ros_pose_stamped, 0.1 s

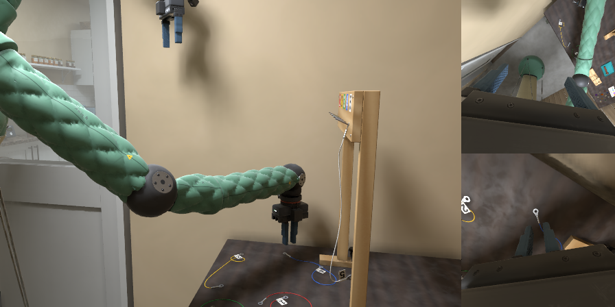R 950 -209 57, 0 0 -100, 100 -1 0, 20. L 642 12 686, 0 0 -100, 0 -100 0, 110. Camera 275 -1116 522, 45 88 -16, 89 -45 0
right_pose: {position: {x: 0.9500, y: -0.2086, z: 0.0569}, orientation: {x: -0.711, y: -0.703, z: 0.001, w: 0.002}}
right_gripper: {position: 0.0201}
left_pose: {position: {x: 0.6423, y: 0.0118, z: 0.6857}, orientation: {x: -1.000, y: 0.000, z: 0.000, w: 0.001}}
left_gripper: {position: 0.1100}

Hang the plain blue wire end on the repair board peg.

right_pose: {position: {x: 0.9499, y: -0.2091, z: 0.0515}, orientation: {x: -0.709, y: -0.705, z: 0.000, w: 0.000}}
left_pose: {position: {x: 0.6422, y: 0.0118, z: 0.6858}, orientation: {x: -1.000, y: 0.000, z: 0.000, w: 0.000}}
